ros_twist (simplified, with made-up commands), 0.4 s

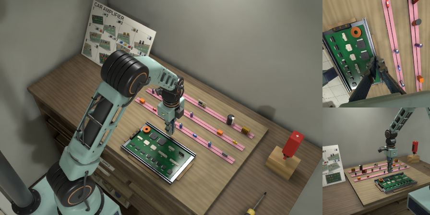R 493 -1 90, 1 0 -100, 100 -1 1, 3. Base. Camera -132 -469 1170, 49 41 -77, 63 -77 0

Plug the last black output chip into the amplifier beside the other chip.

twist: {linear: {x: -0.089, y: -0.085, z: -0.030}, angular: {x: 0.00, y: 0.00, z: 0.00}}
gripper: {position: 0.000}
cmd_vel: {linear: {x: 0.000, y: 0.000}, angular: {z: 0.000}}
